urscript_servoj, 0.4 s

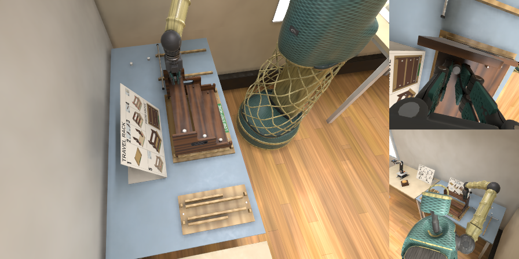R joints 122 20 37 89 127 56 -27, 828 -125 220, 0 -1 -100, -94 34 0, 17. Torso joints 679. Base. Camera 1127 600 1059, -24 -43 -87, -87 50 0
servoj([2.1268, 0.3451, 0.6420, 1.5535, 2.2250, 0.9803, -0.4762])
rq_move(217)
set_torso([0.679])
set_base([0.000, 0.000, 0.0000])

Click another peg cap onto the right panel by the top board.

servoj([2.1147, 0.3431, 0.6391, 1.5527, 2.2172, 0.9676, -0.4723])
rq_move(240)
